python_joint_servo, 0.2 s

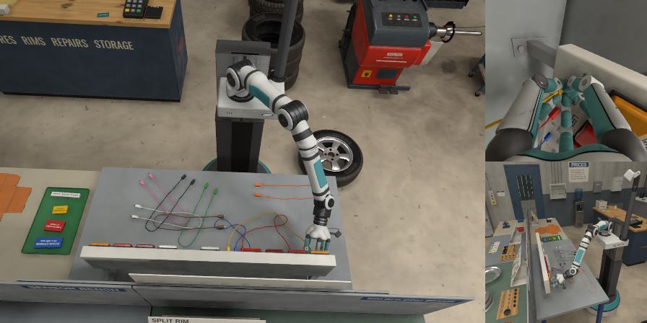R joints -37 74 66 79 -38 -12, 781 352 998, 84 -13 -53, 34 -64 69, 4, tips 0 -16 145, 6 -7 141, 4 3 140, -5 7 142, -15 3 144. Torso joints 895. Base. Camera 1206 5 2393, -55 1 -84, -3 100 4
arm.servo_j([-0.644, 1.297, 1.153, 1.382, -0.666, -0.209])
arm.gripper.move(0.004)
arm.move_thumb(0.000, -0.016, 0.145)
arm.move_index(0.006, -0.007, 0.141)
arm.move_middle(0.004, 0.003, 0.140)
arm.move_ring(-0.005, 0.007, 0.142)
arm.move_little(-0.015, 0.003, 0.144)
torso.move(0.895)
base.move(0.000, 0.000, 0.000)

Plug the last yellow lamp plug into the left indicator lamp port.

arm.servo_j([-0.645, 1.287, 1.171, 1.371, -0.666, -0.191])
arm.gripper.move(0.013)
arm.move_thumb(0.000, 0.008, 0.128)
arm.move_index(-0.016, 0.005, 0.121)
arm.move_middle(-0.010, -0.014, 0.121)
arm.move_ring(0.011, -0.015, 0.120)
arm.move_little(0.018, 0.003, 0.119)
